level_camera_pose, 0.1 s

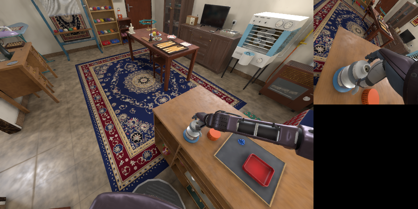R 228 522 312, 0 100 0, -8 0 100, 61, tips 13 5 105, 20 86 105, 5 73 105, -9 34 56, -18 33 50. Base. Camera 670, 0 75 66, 100 0 0
R557630328500600500492500600061t500500500i500500500m500500500r500500500l500500500 B500500500

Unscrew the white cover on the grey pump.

R557631328500600500491500600060t499500500i500501500m500499500l501500500
